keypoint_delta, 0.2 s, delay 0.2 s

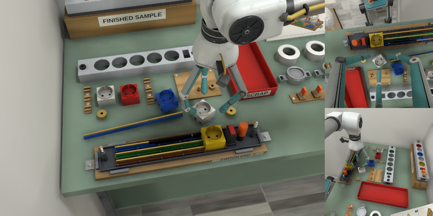R 89 566 431, 0 100 1, -89 0 45, 59, tips 0 -36 199, 30 18 199, -31 18 200. Camera 645, -2 80 59, 100 2 0

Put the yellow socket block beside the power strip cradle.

R511506436483500470516500526t500500500i500500500m499500500
